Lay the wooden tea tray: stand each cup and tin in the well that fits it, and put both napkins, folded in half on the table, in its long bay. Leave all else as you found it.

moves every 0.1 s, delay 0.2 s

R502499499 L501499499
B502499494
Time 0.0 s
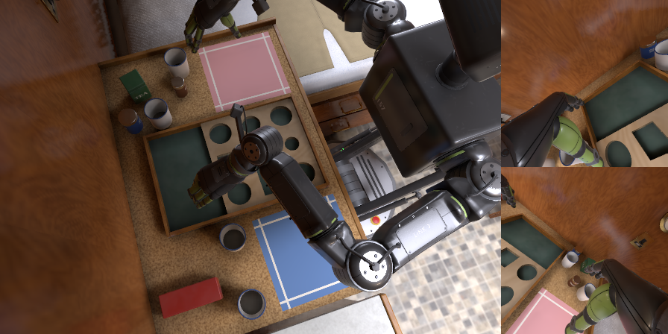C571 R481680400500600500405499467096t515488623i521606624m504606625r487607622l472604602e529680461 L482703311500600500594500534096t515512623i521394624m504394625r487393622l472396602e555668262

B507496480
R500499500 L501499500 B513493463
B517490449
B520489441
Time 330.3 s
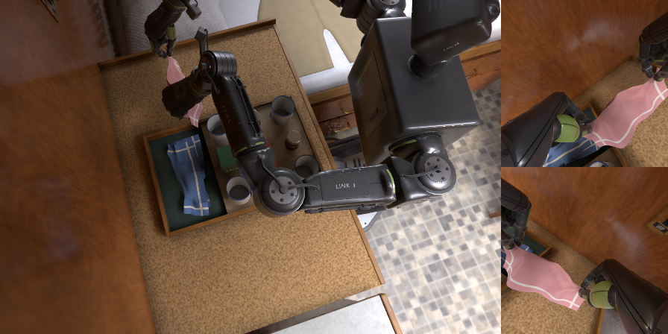C571 R446701402505599487407500463000t516549623i516563625m506545562r490543556l478542551e524671465 L458703358498599510597500523000t515459625i517446626m506455563r490457556l478458551e518666290

R511499448i501496499 L510499448
R513500448 L513501448500500500500
R515501448 L514501448
R515501449e486493471 L515501449
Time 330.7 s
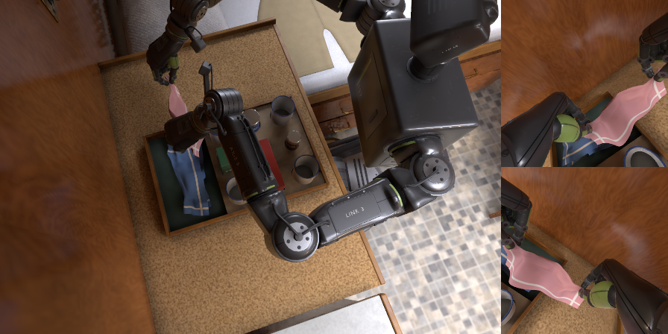C571 R450701379505599487407500463000t515549623i516563625m506545562r490543556l478542551e517670454 L463703336498599511597500523000t515459625i517446626m506455563r490457556l478458551e525669270

R515502451e487493470 L515503451499500500500
R515503454 L514505454
R512507464 L511506464
R508506476 L508504476500500500500
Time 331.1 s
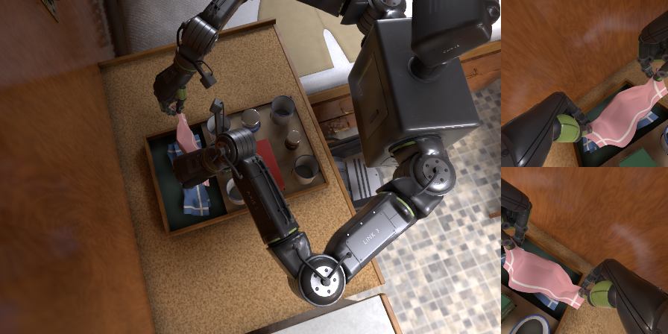C571 R456703357505599487407500463000t516549623i516563625m506545562r490543556l478542551e511668441 L469705315497599510597500523000t515459625i517446626m506455563r490457556l478458551e537671253

R504502489 L505502489
R502500498
hold
hold
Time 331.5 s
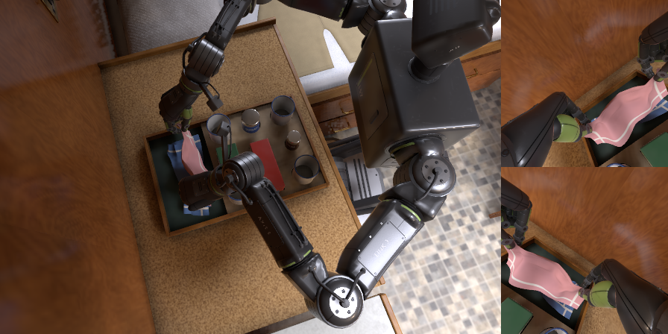C571 R459705350505599487407500463000t516549623i516563625m506545562r490543556l478542551e510668436 L471707308497599510597500523000t515459625i517446626m506455563r490457556l478458551e542673248

hold
hold
L501499501
R501499502 L501499502
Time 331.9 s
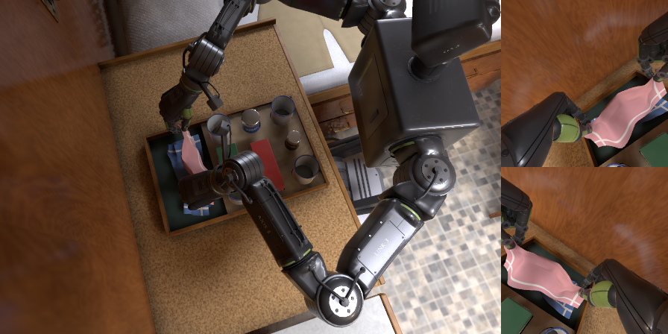C571 R459705351505599487407500463000t516549623i516563625m506545562r490543556l478542551e510668437 L471707308497599510597500523000t515459625i517446626m506455563r490457556l478458551e542672248

hold
hold
hold
hold
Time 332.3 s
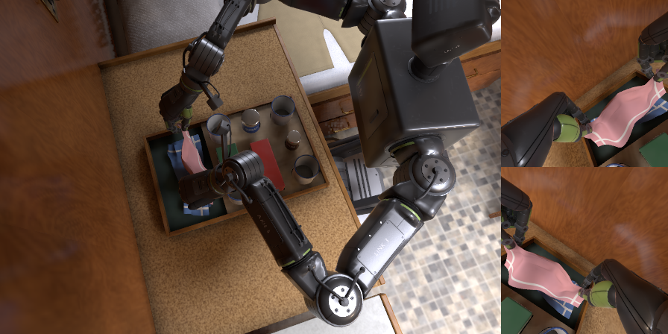C571 R459705351505599486407500463000t515549623i516563625m506545562r490543556l478542551e510668437 L471707308497599510597500523000t515459625i517446626m506455563r490457556l478458551e542672248

hold
hold
hold
hold
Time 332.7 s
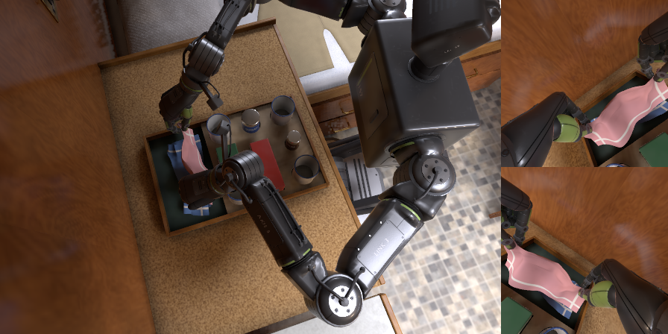C571 R459705351505599486407500463000t515549623i516563625m506545562r490543556l478542551e510668437 L471707308497599510597500523000t515459625i517446626m506455563r490457556l478458551e542672248

hold
hold
hold
hold
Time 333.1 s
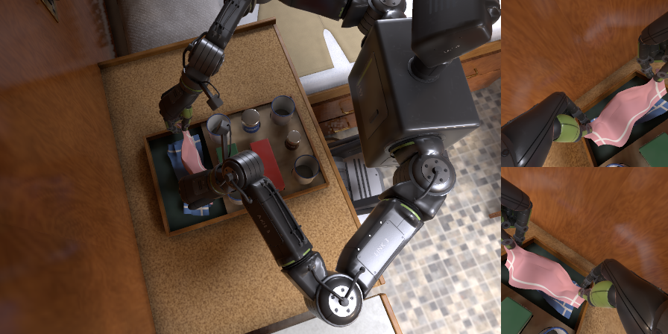C571 R459705351505599486407500463000t515549623i516563624m506545562r490543556l478542551e510668437 L471707308497599510597500523000t515459625i517446626m506455563r490457556l478458551e542672248

hold
hold
hold
hold
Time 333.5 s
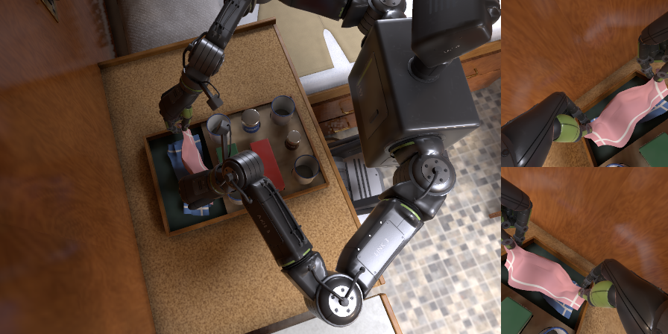C571 R459705351505599486407500463000t515548623i516563624m506545562r490543556l478542551e510668437 L471707308497599510597500523000t515459625i517446626m506455563r490457556l478458551e542672248

hold
hold
hold
hold
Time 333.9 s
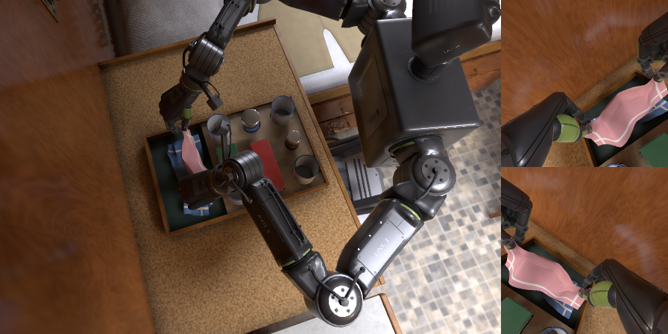C571 R459705351505599486407500463000t515548623i516563624m506545562r490543556l478542551e510668437 L471707308497599510597500523000t515459625i517446626m506455563r490457556l478458551e542672248

hold
hold
hold
hold
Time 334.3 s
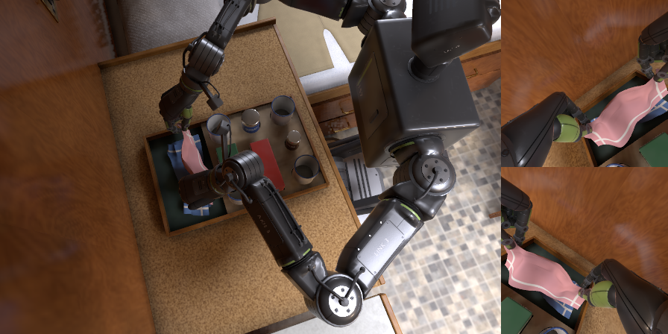C571 R459705351505599486407500463000t515548623i516563624m506545562r490543556l478542551e510668437 L471707308497599510597500523000t515459625i517446626m506455563r490457556l478458551e542672248

hold
hold
hold
hold
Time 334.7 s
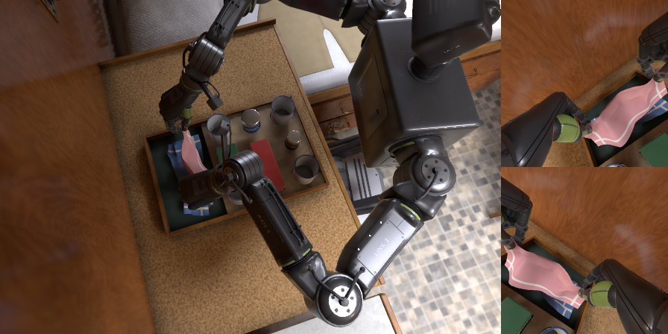C571 R459705351505599486407500463000t515548623i516563624m506545562r490543556l478542551e510668437 L471707308497599510597500523000t515459625i517446626m506455563r490457556l478458551e542672248

hold
hold
hold
hold
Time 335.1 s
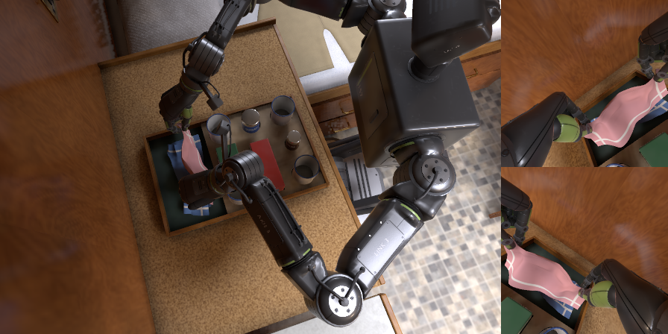C571 R459705351505599486407500463000t515548623i516563624m506545562r490543556l478542551e510668437 L471707308497599510597500523000t515459625i517446626m506455563r490457556l478458551e542672248

hold
hold
hold
hold
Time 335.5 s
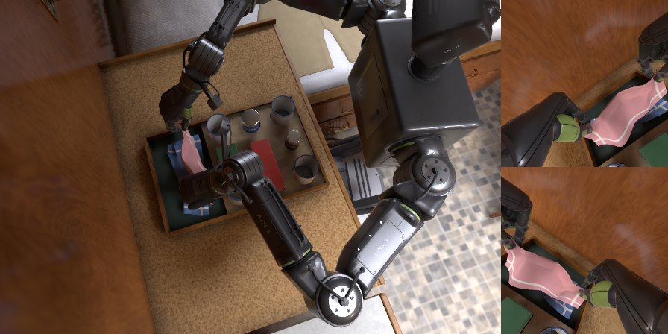C571 R459705351505599486407500463000t515548623i516563624m506545562r490543556l478542551e510668437 L471707308497599510597500523000t515459625i517446626m506455563r490457556l478458551e542672248

hold
hold
hold
hold
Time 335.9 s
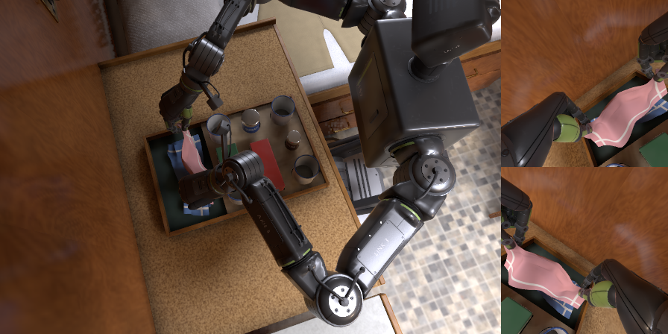C571 R459705351505599486407500463000t515548623i516563624m506545562r490543556l478542551e510668437 L471707308497599510597500523000t515459625i517446626m506455563r490457556l478458551e542672248

hold
hold
hold
hold
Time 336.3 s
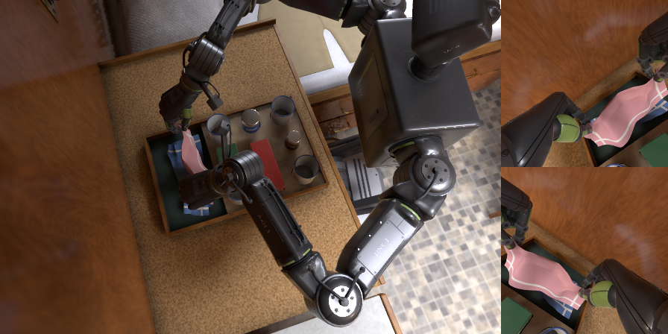C571 R459705351505599486407500463000t515549623i516563625m506545562r490543556l478542551e510668437 L471707308497599510597500523000t515459625i517446626m506455563r490457556l478458551e542672248

hold
hold
hold
hold
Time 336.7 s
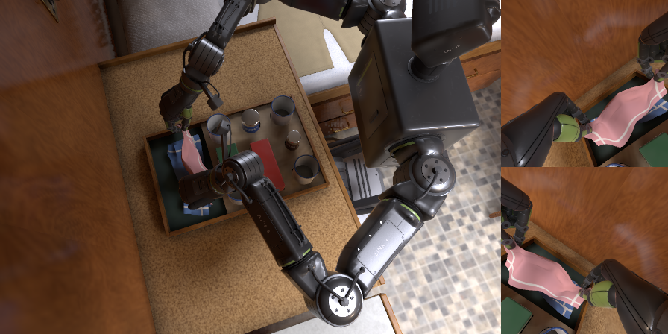C571 R459705351505599486407500463000t515548623i516563625m506545562r490543556l478542551e510668437 L471707308497599510597500523000t515459625i517446626m506455563r490457556l478458551e542672248

hold
hold
hold
hold
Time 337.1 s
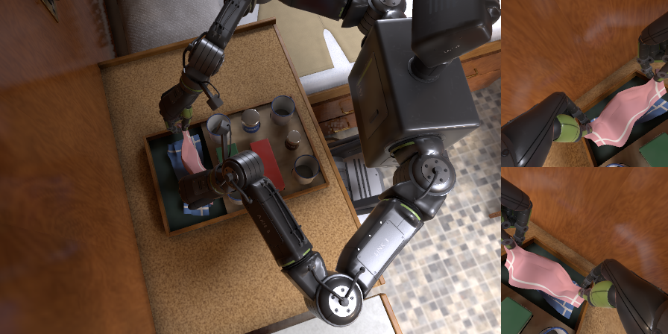C571 R459705351505599486407500463000t515548623i516563625m506545562r490543556l478542551e510668437 L471707308497599510597500523000t515459625i517446626m506455563r490457556l478458551e542672248

hold
hold
hold
hold
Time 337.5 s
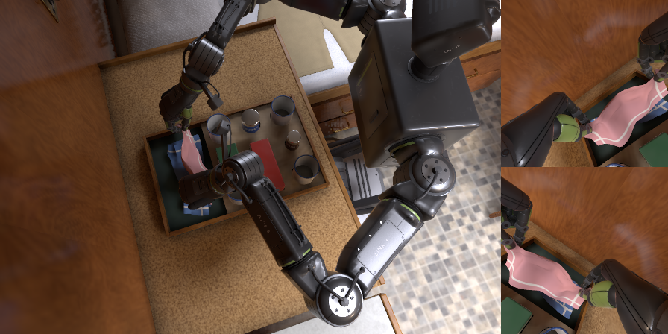C571 R459705351505599486407500463000t515548623i516563624m506545562r490543556l478542551e510668437 L471707308497599510597500523000t515459625i517446626m506455563r490457556l478458551e542672248

hold
hold
hold
hold
